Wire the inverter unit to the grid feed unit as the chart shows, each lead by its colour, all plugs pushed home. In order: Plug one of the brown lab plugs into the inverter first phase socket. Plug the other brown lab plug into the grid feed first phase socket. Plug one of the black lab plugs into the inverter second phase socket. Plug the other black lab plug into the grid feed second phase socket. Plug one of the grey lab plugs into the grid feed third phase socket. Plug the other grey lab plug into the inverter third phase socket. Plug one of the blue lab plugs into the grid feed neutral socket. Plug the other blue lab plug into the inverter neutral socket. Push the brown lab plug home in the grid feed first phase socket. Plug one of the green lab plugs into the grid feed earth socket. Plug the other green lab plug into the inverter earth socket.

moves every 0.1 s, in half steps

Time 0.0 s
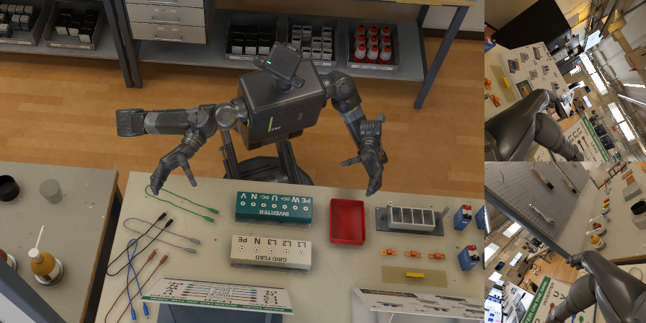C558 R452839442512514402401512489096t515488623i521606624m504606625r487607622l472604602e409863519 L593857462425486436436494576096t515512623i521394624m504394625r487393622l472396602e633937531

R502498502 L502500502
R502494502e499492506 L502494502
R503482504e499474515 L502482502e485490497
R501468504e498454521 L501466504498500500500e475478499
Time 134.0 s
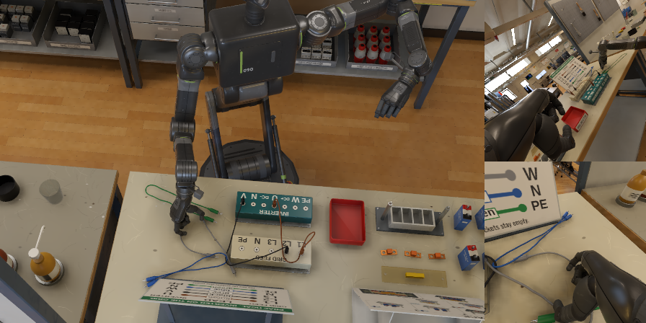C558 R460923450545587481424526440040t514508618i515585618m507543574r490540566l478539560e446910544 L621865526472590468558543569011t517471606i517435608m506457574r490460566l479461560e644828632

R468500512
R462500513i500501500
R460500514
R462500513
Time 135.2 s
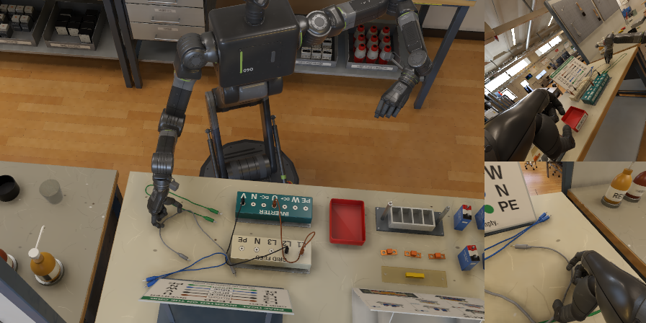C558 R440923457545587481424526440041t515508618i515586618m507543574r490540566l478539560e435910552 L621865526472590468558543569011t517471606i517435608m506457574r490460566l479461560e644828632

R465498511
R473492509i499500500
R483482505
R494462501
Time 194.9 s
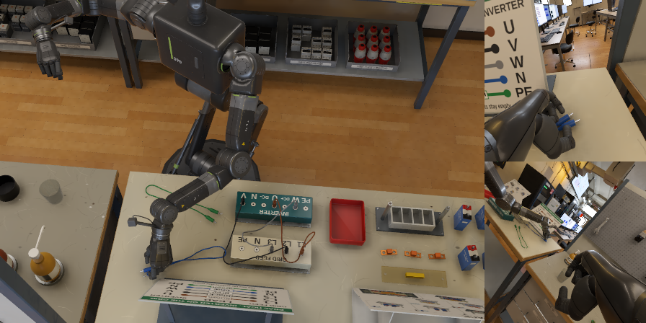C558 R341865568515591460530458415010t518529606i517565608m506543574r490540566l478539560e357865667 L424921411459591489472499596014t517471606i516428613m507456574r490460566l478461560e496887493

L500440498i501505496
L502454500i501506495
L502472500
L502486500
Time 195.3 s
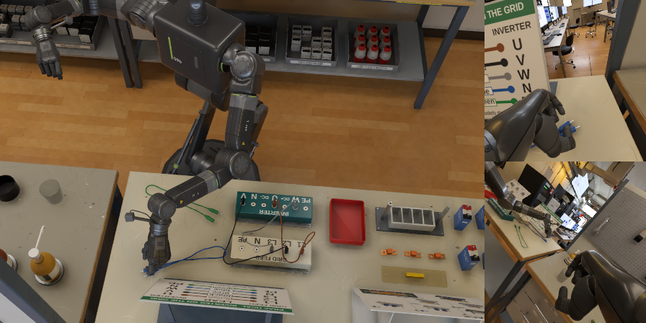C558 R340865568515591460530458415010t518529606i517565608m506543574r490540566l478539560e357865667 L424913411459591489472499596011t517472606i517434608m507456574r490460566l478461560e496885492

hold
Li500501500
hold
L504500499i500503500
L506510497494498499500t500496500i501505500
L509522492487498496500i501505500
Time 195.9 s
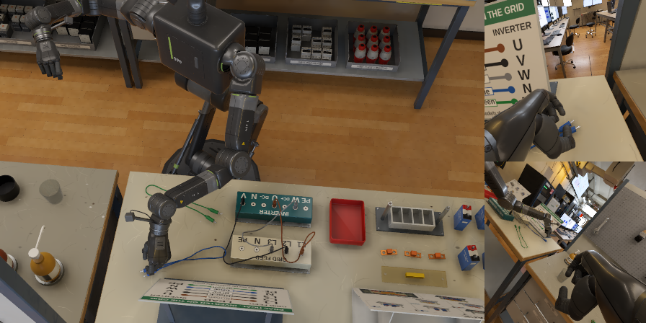C558 R340865568515591460530458415010t518529606i517565608m506543574r490540566l478539560e357865667 L424913410459591488472501596009t517471606i518437608m507456574r490460566l478461560e496885492

L510534488483498495500t500496500i501505500
L510540486480498494500t500497500i500503500
L510542490485498497500
L507538495489498498500t500498500
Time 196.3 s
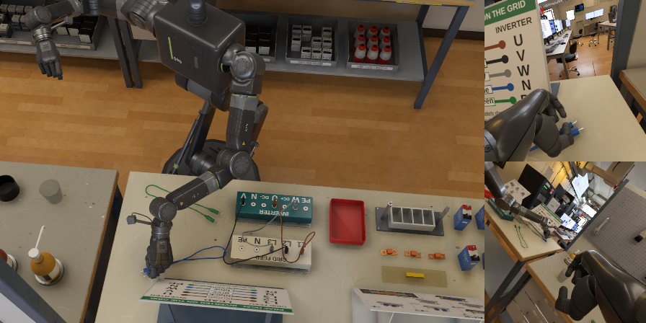C558 R340865568515591460530458415010t518529606i517565608m506543574r490540566l478539560e357865667 L426921408463590477471512595002t517466606i518441608m507456574r490460566l478461560e496888494

L504528497t500501499i500502499
L502522500t501497498i501505497m500500498r500500498l501500498
L500512502t500501500i500501500m499500500r501500500l501500500
L501506506t500497499i500503499m500500499r500500499l500500499
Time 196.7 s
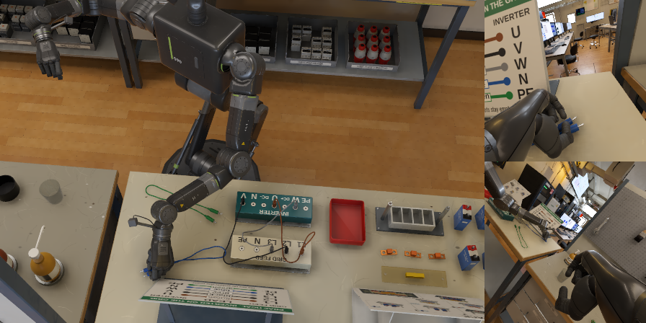C558 R340865568515591460530458415010t518529606i517565608m506543574r490540566l478539560e357865667 L426925408464590475470514594000t518464605i519445606m506456573r490460565l479461559e496890495

L500502510t500500501i500497501m500500501r500500501l500500501
L499502515i500498501
L497502519t499502502
L496504521502500500500t499502502e507506503
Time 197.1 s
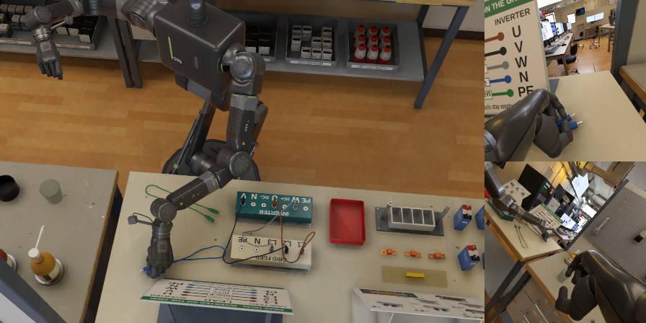C558 R340865568515591460530458415010t518529606i517565608m506543574r490540566l478539560e357865667 L425925410463590475470514594000t518463605i519442608m506457574r490460566l479461560e497891496

L496506521506500501500t499502502
L497506517511500502500
L497508517513500504500t499503503
L497510517513500504500
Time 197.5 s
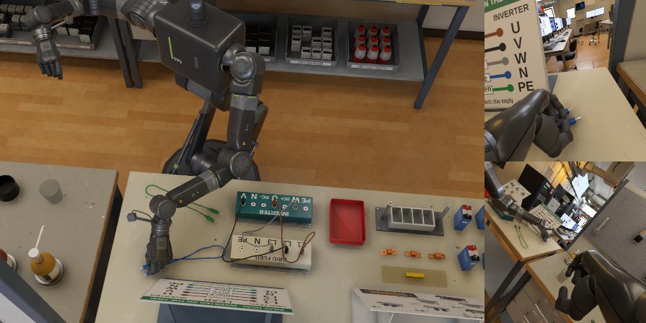C558 R340865569515591460530458415010t518529606i517565608m506543574r490540566l478539560e357865667 L424926414462590479470509595000t518463605i519442608m506456574r490460566l479461560e497891497

L495510519513500504500t498503503
L496506521511500504500t499501501
L496506521509500502500t500499499
L499506518506500501500t501499498i499499500
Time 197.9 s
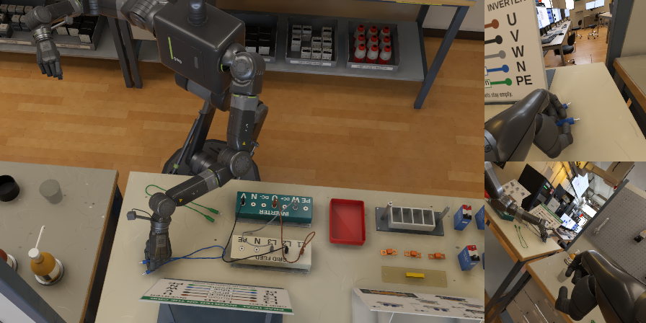C558 R340865568515591460530458415010t518529606i517565608m506543574r490540566l478539560e357865667 L423927418460590485470502595002t517466608i519442608m506456574r490460566l479461560e497892498

L500504510t501498498
hold
L500500500502500502500
hold
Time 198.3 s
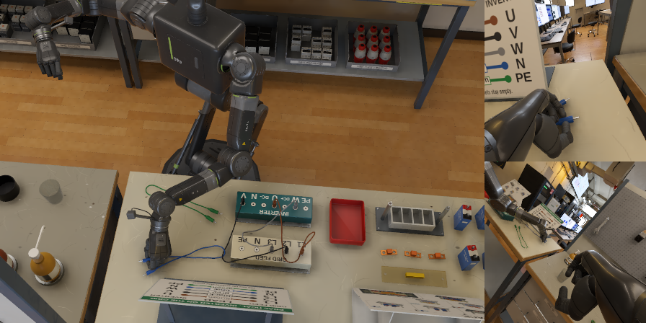C558 R340865568515591460530458415010t518529606i517565608m506543574r490540566l478539560e357865667 L422928419460591487470501595001t517465606i518441608m506456574r490460566l479461560e497893498

Li500501500
L502498500
L502498500500502500500t500505500i499496499
L504496499500506500500t501508500i499493499
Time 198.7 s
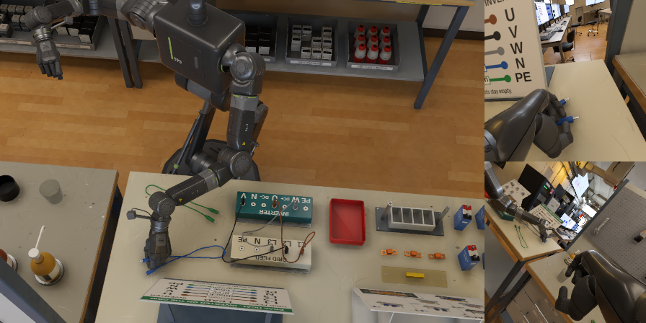C558 R340865568515591460530458415010t518529606i517565608m506543574r490540566l478539560e357865667 L422928419460591487470500595002t517465606i518440608m506456574r490460566l479461560e497893498

L506494499500510500500t500507500
L508492499500514500500t500503500i500497500
L506494501500516500500
L506496501500514500500
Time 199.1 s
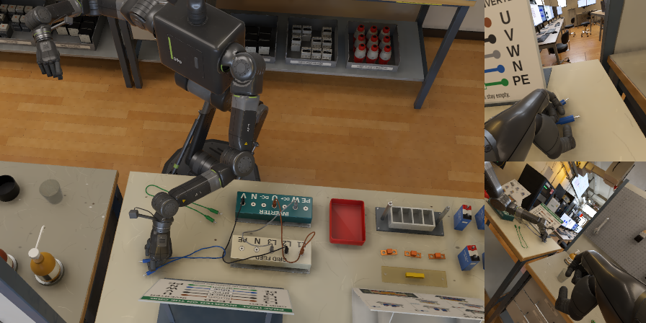C558 R340865568515591460530458415010t518529606i517565608m506543574r490540566l478539560e357865667 L423927420459591491478500598011t518471606i518434607m506456574r490460566l479461560e500892497

L504502501500510500500
L503510504500506500500
L501516506
L501514504
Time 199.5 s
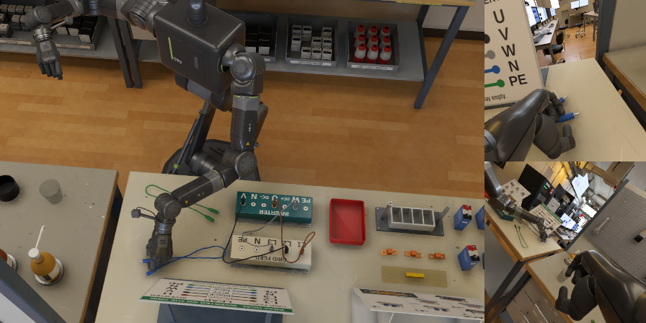C558 R340865568515591460530458415010t518529606i517565608m506543574r490540566l478539560e357865667 L423928420459591493483500599011t518471606i518435607m506456574r490460566l479461560e501893497

hold
L502506500
hold
hold
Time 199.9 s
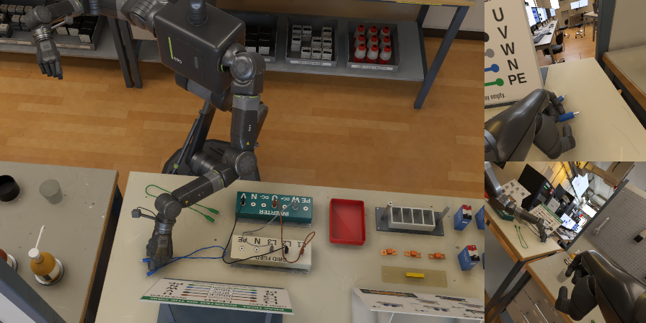C558 R341865569515591460530458415010t518529606i517565608m506543574r490540566l478539560e357865667 L423929421459591492483500599011t518471606i518435607m506456574r490460566l479461560e501893498

Lt500497501i500503501
Lt500496501i500504501
Li500505501
Lt499497500i500505500
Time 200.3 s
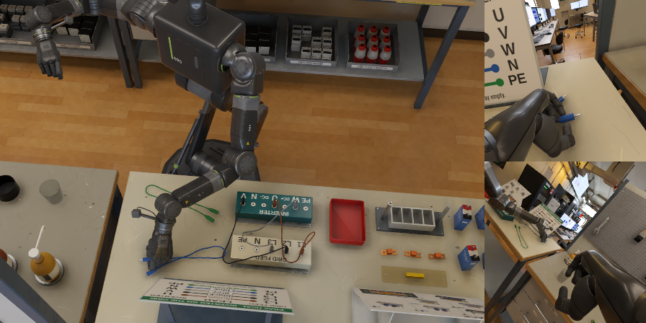C558 R341865569515591460530458415010t518529606i517565608m506543574r490540566l478539560e357865667 L423929420459591492483501599006t518468606i518438608m506456574r490460566l479461560e501893497

Li500505500
L502506502t499498500i500505500
Li500501500
Lt500495497i501507496m500500499r500500499l500500499
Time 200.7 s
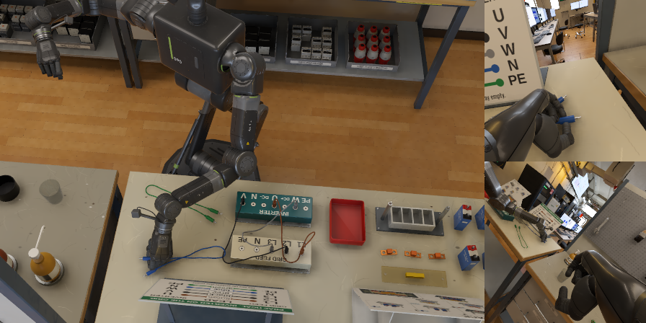C558 R340865568515591460530458415010t518529606i517565608m506543574r490540566l478539560e357865667 L423929420459591492483501599003t518466606i518441608m506457574r490460566l479461560e501893498

Lt501488493i503513492m500500497r500500497l501500497
Lt502483491i504517490
Lm500500497r500500497
Lm500500497r500500497l501500497
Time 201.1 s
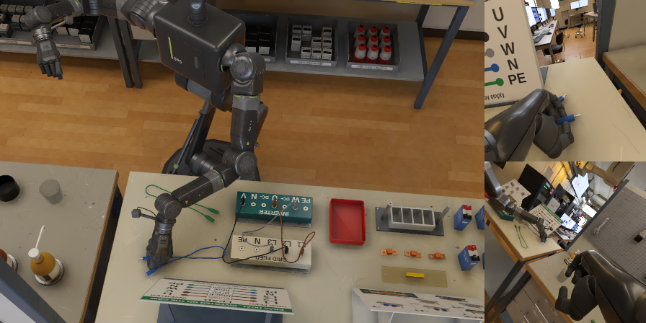C558 R341865569515591460530458415010t518529606i517565608m506543574r490540566l478539560e357865667 L423929421459591492483500599000t518465606i519444606m506456571r490460563l479461557e501893498

Lt501484491m500500497
Lm500500497r500500497
Lm500500497r500500497l500500498
hold
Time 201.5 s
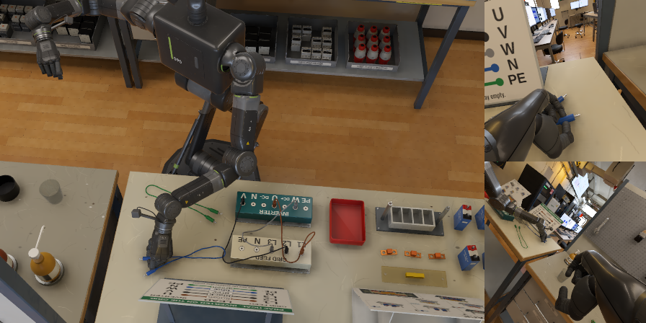C558 R340865569515591460530458415010t518529606i517565608m506543574r490540566l478539560e357865667 L423929421459591493483500599000t518465606i519444607m507456567r491460559l479461554e501893498

L502502500m500500497r500499497l500499498
L502498500
L502488500
L502472500m500499498r499499499l500499499
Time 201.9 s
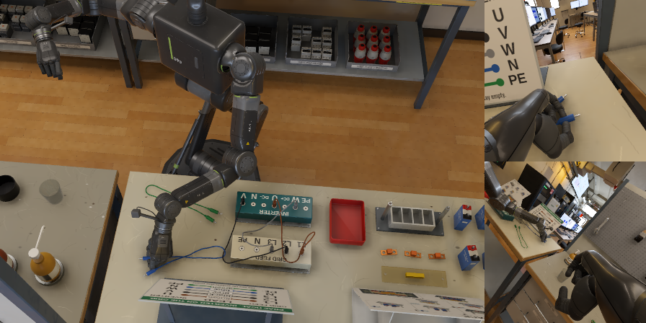C558 R340865568515591460530458415010t518529606i517565608m506543574r490540566l478539560e357865667 L423928421459591493483500599000t518465606i519444607m507456564r491459557l479460552e501893498

L502456498t501489494i502511494
L502452500t500493497i501507497m500499498r499499499l500499499
L502456500t500494497m500499499r500499499l500499499
L502468500r500498499
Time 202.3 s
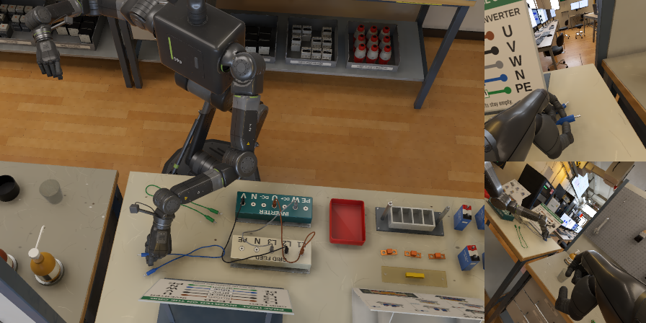C558 R340865568515591460530458415010t518529606i517565608m506543574r490540566l478539560e357865667 L423920421459591492483500599002t518466606i519443607m507455562r490458556l478459551e501891496

L502482500
L502492500
hold
hold
hold
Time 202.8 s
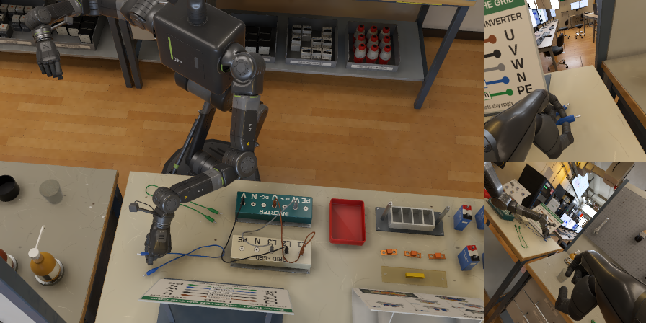C558 R340865568515591460530458415010t518529606i517565608m506543574r490540566l478539560e357865667 L423918421459591493483500599002t518466606i519443607m507455562r490457556l478458551e501891495

L511484494499502494500e506488489
L519468490497504486500e506478480
L533442481496506476500e506464468
L541428478494508469500e502454465
